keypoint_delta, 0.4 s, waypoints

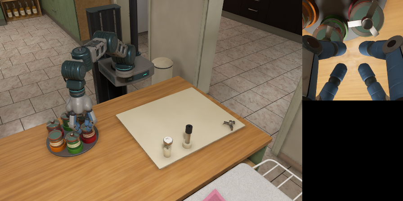R -288 715 806, -1 100 -7, 93 -2 -37, 34, tips 0 -27 157, 27 0 158, 0 27 157, -27 0 157. Base. Camera 847, 0 58 81, 100 0 0

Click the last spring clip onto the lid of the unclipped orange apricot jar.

R650501541495499480508497491t500500500i500500500m500500500r500500500 B500500500
